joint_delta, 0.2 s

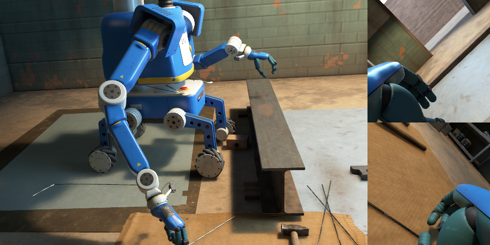R joints -27 54 -6 60 10 -3 68, 239 -720 21, 10 -10 -99, 73 -67 14, 6, tips 18 32 107, 18 62 107, 6 44 74. L joints -13 39 -3 140 9 -65 35, 469 289 325, 37 3 -93, -92 -8 -38, 28, tips 15 -25 125, 21 -68 125, 4 -68 125. Torso joints 20. Base. Camera 554 -1692 784, -25 91 -33, 97 24 -8

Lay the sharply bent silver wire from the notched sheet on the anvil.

R404479602670477389502501t500499499i500500500m500500500 Lt500500499i500500500m500500500 B500500500
